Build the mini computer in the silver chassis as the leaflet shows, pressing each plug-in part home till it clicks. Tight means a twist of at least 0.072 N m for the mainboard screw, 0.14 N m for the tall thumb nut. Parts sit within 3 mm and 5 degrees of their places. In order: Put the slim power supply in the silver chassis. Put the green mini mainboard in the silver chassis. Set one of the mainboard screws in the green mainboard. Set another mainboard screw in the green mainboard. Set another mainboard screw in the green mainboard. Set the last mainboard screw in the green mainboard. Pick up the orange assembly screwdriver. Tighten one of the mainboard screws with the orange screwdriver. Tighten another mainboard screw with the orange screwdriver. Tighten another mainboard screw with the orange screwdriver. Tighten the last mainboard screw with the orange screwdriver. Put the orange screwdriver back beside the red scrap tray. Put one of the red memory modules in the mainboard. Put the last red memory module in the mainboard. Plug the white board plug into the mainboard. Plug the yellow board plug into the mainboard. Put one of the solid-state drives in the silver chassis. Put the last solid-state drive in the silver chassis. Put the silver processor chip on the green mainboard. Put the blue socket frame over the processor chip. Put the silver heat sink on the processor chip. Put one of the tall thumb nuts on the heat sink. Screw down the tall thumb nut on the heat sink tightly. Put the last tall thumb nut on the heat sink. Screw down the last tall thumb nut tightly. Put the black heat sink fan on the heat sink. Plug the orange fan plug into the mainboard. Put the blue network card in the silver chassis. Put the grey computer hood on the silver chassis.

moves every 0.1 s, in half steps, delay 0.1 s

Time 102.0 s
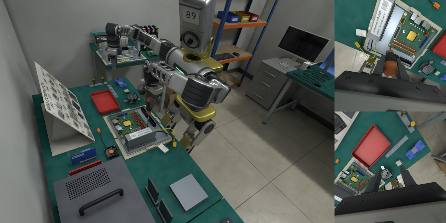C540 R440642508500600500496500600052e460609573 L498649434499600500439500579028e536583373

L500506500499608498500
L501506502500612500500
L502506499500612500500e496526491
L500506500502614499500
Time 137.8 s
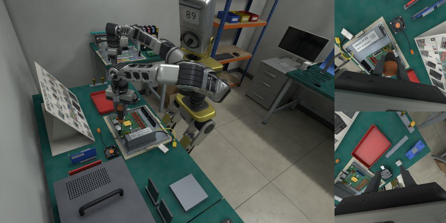C540 R440642508500600500496500600052e460609573 L466649414500600500404500529028e529575384

L499508498500596500500e500522485
L499508498500608500500e499524483
L499508498500612500500e497526484
L499508498500614500500e497526484
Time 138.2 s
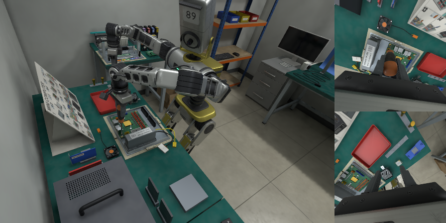C540 R440642508500600500496500600052e460609573 L466649414500600500450500587028e529579381

L499508498500614500500e498526486
L500508500500614500500e497524488
L500508500500614500500e497524488
L500508500500612500500e497526488
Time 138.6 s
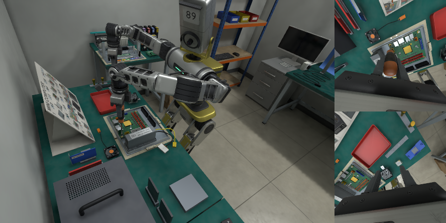C540 R440642508500600500496500600052e460609573 L466649414500600500531500595028e528584379

L499508498500612500500e498522490
L499508498500614500500e499520492
L500508500498614501500e499520492
L500508500498614501500e499520492
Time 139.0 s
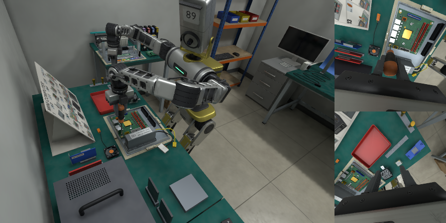C540 R440642508500600500496500600052e460609573 L466649414500600500591500541028e528588377

L499508498500614500500e499520492
L499508498500612500500e501522491
L499508498501612502500e501518493
L499508498501614502500e501516493
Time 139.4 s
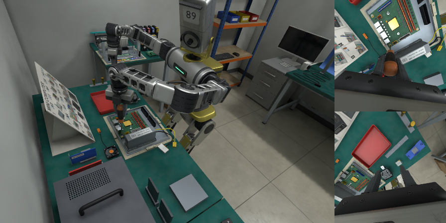C540 R440642508500600500496500600052e460609573 L466649414500600500592500460028e527592376

L500508500499614503500e499518494
L500508500499614503500e499518494
L499508498501614502500e499518494
L499508498500612500500e501518493
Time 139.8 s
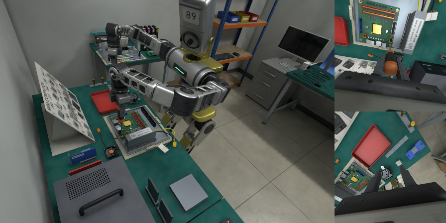C540 R440642508500600500496500600052e460609573 L467649414500600500531500405028e527594375

L499508498500604500500e500514496
L499508498501590502500
L499508498501554502500
L500508500500520500500
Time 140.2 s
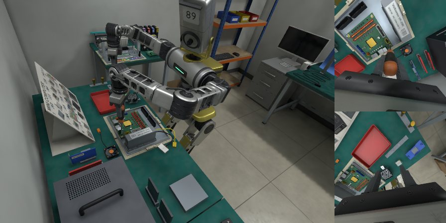C540 R440642508500600500496500600052e460609573 L467649414500600500471500404028e527597374

hold
hold
L500500500500496500500
L500494500500484500500
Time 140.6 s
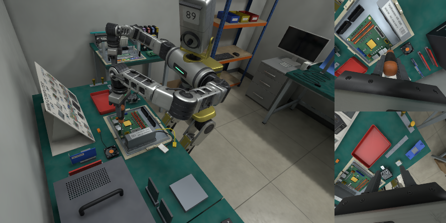C540 R440642508500600500496500600052e460609573 L467649414500600500471500404028e527597375

L500492500500458500500
L500494500501432502500e503486501
L500498500500410500500
L498498501500396500500
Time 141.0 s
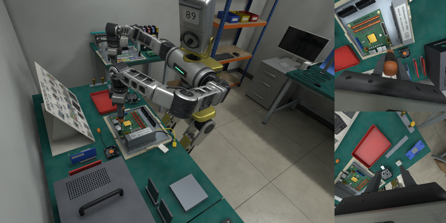C540 R440642508500600500496500600052e460609573 L467648414500600500517500402028e527594375

L498500501500390500500e502488504
L500500500500388500500
L500498500500388500500e502482506
L500500500500388500500
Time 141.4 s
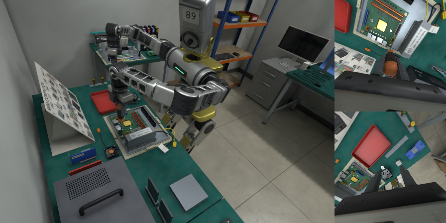C540 R440642508500600500496500600052e460609573 L466648414500600500584500446028e528592376

L500498500500388500500e502482506
L499500498502390499500
L497500499503390501500e502482506
L499500498500388500500
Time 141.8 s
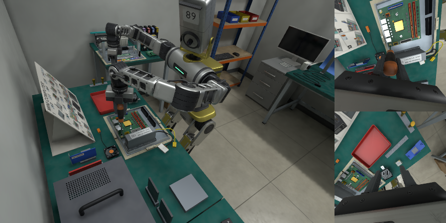C540 R440642508500600500496500600052e460609573 L466648414500600500596500526028e528588377

L500498500500388500500
L500500500500388500500e503480507
L502500499502388499500
L500498500502390499500e502478510
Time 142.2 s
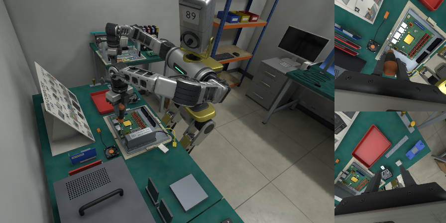C540 R440642508500600500496500600052e460609573 L466648414500600500545500589028e529584378

L500500500500390500500
L500500500500388500500
L503500501500388500500e503478512
L502498499500388500500
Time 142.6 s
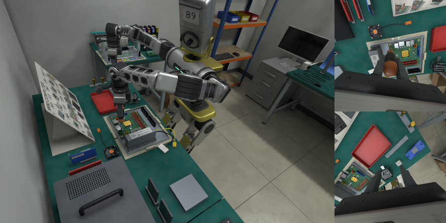C540 R440642508500600500496500600052e460609573 L466648414500600500464500593028e529580380

L500498500500390500500e503474516
L500500500502392499500
L500500500500400500500e503476516
L500500500500418500500
